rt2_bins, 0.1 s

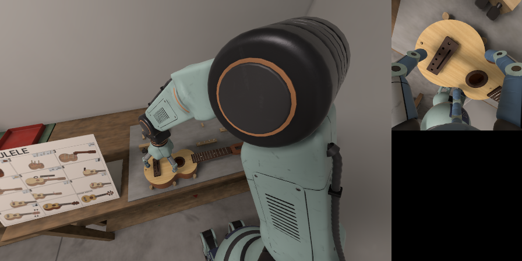R 371 248 104, 2 7 -100, 10 -99 -7, 111, tips 0 -66 147, 55 31 146, -54 31 146. Base. Camera 47 190 667, 62 -16 -77, -26 -97 0

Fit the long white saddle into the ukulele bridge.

0 132 118 128 127 128 137 88 128 130 128 125 126 128 131 126 128 128 128 128
